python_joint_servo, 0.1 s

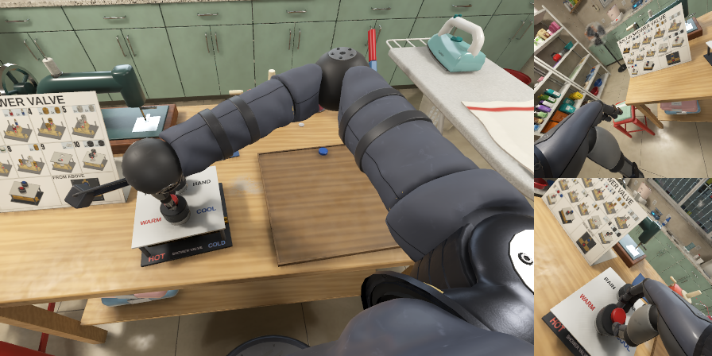R joints 91 22 -97 115 51 -89 99, 489 -11 155, 0 -1 -100, 100 -5 0, 22, tips 14 26 124, 23 64 125, 6 63 125, -10 43 56, -22 41 51. L joints -38 63 87 133 86 -105 23, 291 466 313, 0 0 -100, -98 -18 0, 96, tips 15 12 123, 21 -106 124, 4 -106 125, -13 -107 122, -28 -104 102. Torso joints 643. Base. Head -30 50. Camera 117 -38 590, 56 -32 -77, -50 -87 0
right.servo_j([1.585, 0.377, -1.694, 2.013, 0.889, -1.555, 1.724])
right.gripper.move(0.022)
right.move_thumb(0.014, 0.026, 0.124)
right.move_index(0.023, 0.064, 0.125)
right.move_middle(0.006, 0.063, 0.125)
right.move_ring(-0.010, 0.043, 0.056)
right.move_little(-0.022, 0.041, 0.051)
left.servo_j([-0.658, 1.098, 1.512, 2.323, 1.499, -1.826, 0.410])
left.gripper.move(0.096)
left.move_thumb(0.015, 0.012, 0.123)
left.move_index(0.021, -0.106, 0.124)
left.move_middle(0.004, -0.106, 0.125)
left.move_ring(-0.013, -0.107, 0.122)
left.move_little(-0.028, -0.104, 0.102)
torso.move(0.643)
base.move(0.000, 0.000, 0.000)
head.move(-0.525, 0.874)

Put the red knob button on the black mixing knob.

right.servo_j([1.569, 0.378, -1.706, 2.012, 0.867, -1.547, 1.730])
right.gripper.move(0.008)
right.move_thumb(0.016, 0.044, 0.119)
right.move_index(0.023, 0.055, 0.123)
right.move_middle(0.006, 0.055, 0.122)
right.move_little(-0.021, 0.040, 0.052)
